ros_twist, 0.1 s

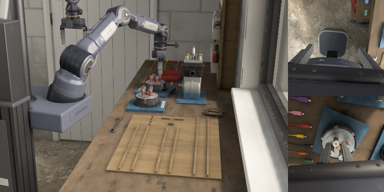R 629 -392 115, 0 0 -100, -92 -39 0, 25. L 377 -20 291, 0 0 -100, 0 -100 0, 110. Base. Camera -1390 -1011 668, 90 31 -31, 33 -94 0

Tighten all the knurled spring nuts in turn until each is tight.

right_twist: {linear: {x: -0.002, y: 0.002, z: -0.037}, angular: {x: 0.00, y: 0.00, z: 0.00}}
right_gripper: {position: 0.025}
left_twist: {linear: {x: 0.000, y: 0.000, z: 0.000}, angular: {x: 0.00, y: 0.00, z: 0.00}}
left_gripper: {position: 0.110}
cmd_vel: {linear: {x: 0.000, y: 0.000}, angular: {z: 0.00}}
